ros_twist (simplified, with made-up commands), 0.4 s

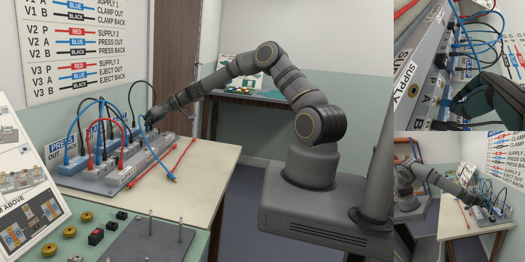R 635 -173 71, 62 -19 -76, 48 86 17, 0, tips 12 31 104, 13 47 106, 5 36 57. Base. Camera 173 791 402, 25 -92 -31, -96 -29 7

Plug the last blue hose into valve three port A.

twist: {linear: {x: -0.004, y: -0.001, z: -0.021}, angular: {x: 0.00, y: 0.00, z: 0.00}}
gripper: {position: 0.000}
thumb: {thumb_x: 0.000, thumb_y: 0.000, thumb_z: 0.000}
index: {index_x: 0.000, index_y: 0.000, index_z: 0.000}
middle: {middle_x: 0.000, middle_y: 0.000, middle_z: 0.000}
cmd_vel: {linear: {x: 0.000, y: 0.000}, angular: {z: 0.000}}
